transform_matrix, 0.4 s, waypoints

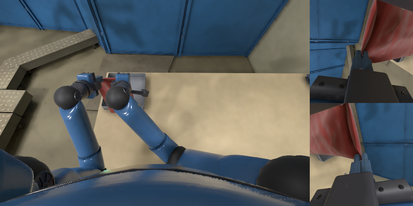R 515 131 1123, 81 6 -59, 59 -5 81, 5. L 517 256 1122, 81 -9 -58, -59 -4 -81, 4. Base. Head 0 60. Camera 97 0 1635, 50 0 -87, 0 -100 0
right matrix: -0.023 0.588 0.808 0.515 0.997 -0.047 0.062 0.131 0.074 0.807 -0.585 1.123; gripper: 0.005
left matrix: -0.050 -0.586 0.809 0.517 -0.995 -0.037 -0.088 0.256 0.081 -0.810 -0.581 1.122; gripper: 0.004
base: 0.000 0.000 0.000
head: 0.000 1.049

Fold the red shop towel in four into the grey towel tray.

right matrix: -0.026 0.635 0.772 0.554 0.997 -0.041 0.067 0.130 0.074 0.772 -0.632 1.106; gripper: 0.006
left matrix: -0.046 -0.632 0.774 0.555 -0.995 -0.036 -0.088 0.256 0.084 -0.774 -0.628 1.105; gripper: 0.005
head: -0.002 1.049
